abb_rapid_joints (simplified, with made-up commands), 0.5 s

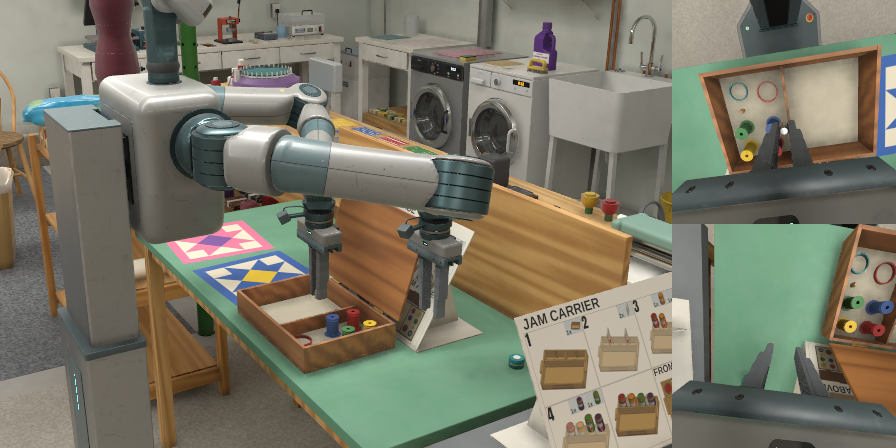R joints 89 55 -110 118 -101 72 -115, 510 -297 143, 0 0 -100, 0 100 0, 39. L joints 86 6 -113 121 74 -73 118, 376 -40 111, -1 1 -100, 0 100 1, 17. Torso joints 808. Base. Camera -477 -1597 913, 47 81 -34, 87 -50 0
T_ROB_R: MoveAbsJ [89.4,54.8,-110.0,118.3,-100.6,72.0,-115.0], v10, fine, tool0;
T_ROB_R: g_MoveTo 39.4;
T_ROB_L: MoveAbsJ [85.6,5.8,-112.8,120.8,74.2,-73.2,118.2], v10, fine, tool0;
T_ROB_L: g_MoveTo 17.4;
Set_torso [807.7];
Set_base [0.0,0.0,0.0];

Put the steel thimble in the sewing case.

T_ROB_R: MoveAbsJ [89.4,54.7,-110.0,118.3,-100.6,72.1,-114.9], v10, fine, tool0;
T_ROB_L: MoveAbsJ [80.2,-7.5,-112.3,108.5,73.7,-73.9,120.1], v300, fine, tool0;
T_ROB_L: g_MoveTo 13.0;
Set_base [-0.1,0.0,0.0];
